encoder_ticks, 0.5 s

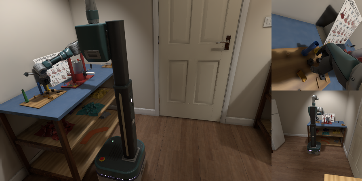R joints 69 10 -96 68 39 -87 113, 623 -8 827, 0 -1 -100, 71 -71 0, 29, tips 15 16 124, 15 77 125, 7 43 74, -10 40 66, -22 39 59. Torso joints 739. Base. Camera -514 967 1349, 29 -86 -43, -96 -29 -7
2838,2159,951,2826,2491,1055,3334,29,15,16,124,15,77,125,7,43,74,-10,40,66,-22,39,59,739,0,0,2048

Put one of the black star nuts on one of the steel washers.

2794,2138,944,2760,2461,1108,3335,29,15,16,124,15,77,125,7,43,74,-10,40,66,-21,39,59,739,0,0,2048
